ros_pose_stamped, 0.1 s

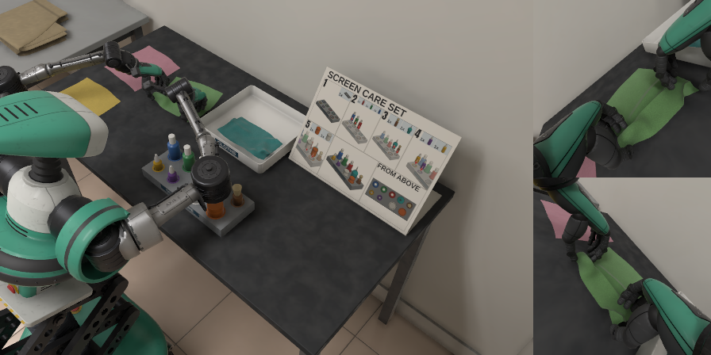R 662 64 22, -1 9 -100, 89 45 3, 36, tips 15 21 124, 21 72 125, 4 72 125, -13 73 122, -28 76 109. L 673 218 18, 1 -9 -100, -98 20 -2, 30, tips 15 -24 124, 21 -69 125, 4 -69 125, -13 -70 122, -28 -72 109. Base. Camera -159 -912 1124, 52 41 -75, 62 -78 1
right_pose: {position: {x: 0.6622, y: 0.0637, z: 0.0224}, orientation: {x: -0.525, y: -0.850, z: -0.038, w: 0.029}}
right_gripper: {position: 0.0358}
right_thumb: {thumb_x: 0.0151, thumb_y: 0.0213, thumb_z: 0.1242}
right_index: {index_x: 0.0212, index_y: 0.0720, index_z: 0.1252}
right_middle: {middle_x: 0.0038, middle_y: 0.0721, middle_z: 0.1253}
right_ring: {ring_x: -0.0127, ring_y: 0.0729, ring_z: 0.1217}
right_little: {little_x: -0.0279, little_y: 0.0755, little_z: 0.1091}
left_pose: {position: {x: 0.6732, y: 0.2178, z: 0.0178}, orientation: {x: 0.630, y: -0.775, z: 0.035, w: 0.025}}
left_gripper: {position: 0.0298}
left_thumb: {thumb_x: 0.0150, thumb_y: -0.0244, thumb_z: 0.1242}
left_index: {index_x: 0.0213, index_y: -0.0690, index_z: 0.1252}
left_middle: {middle_x: 0.0043, middle_y: -0.0694, middle_z: 0.1251}
left_ring: {ring_x: -0.0128, ring_y: -0.0697, ring_z: 0.1218}
left_little: {little_x: -0.0279, little_y: -0.0721, little_z: 0.1093}
base: {forward: 0.0000, left: 0.0000, turn_left: 0.000}

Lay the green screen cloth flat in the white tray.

right_pose: {position: {x: 0.6626, y: 0.0637, z: 0.0161}, orientation: {x: -0.525, y: -0.850, z: -0.038, w: 0.029}}
right_gripper: {position: 0.0356}
right_thumb: {thumb_x: 0.0152, thumb_y: 0.0219, thumb_z: 0.1242}
right_index: {index_x: 0.0212, index_y: 0.0719, index_z: 0.1252}
right_middle: {middle_x: 0.0038, middle_y: 0.0720, middle_z: 0.1254}
right_ring: {ring_x: -0.0127, ring_y: 0.0737, ring_z: 0.1218}
right_little: {little_x: -0.0277, little_y: 0.0761, little_z: 0.1091}
left_pose: {position: {x: 0.6734, y: 0.2178, z: 0.0148}, orientation: {x: 0.631, y: -0.775, z: 0.035, w: 0.025}}
left_gripper: {position: 0.0300}
left_thumb: {thumb_x: 0.0151, thumb_y: -0.0243, thumb_z: 0.1240}
left_index: {index_x: 0.0213, index_y: -0.0691, index_z: 0.1252}
left_middle: {middle_x: 0.0043, middle_y: -0.0698, middle_z: 0.1251}
left_ring: {ring_x: -0.0129, ring_y: -0.0697, ring_z: 0.1218}
left_little: {little_x: -0.0278, little_y: -0.0728, little_z: 0.1093}
base: {forward: 0.0000, left: -0.0001, turn_left: 0.000}
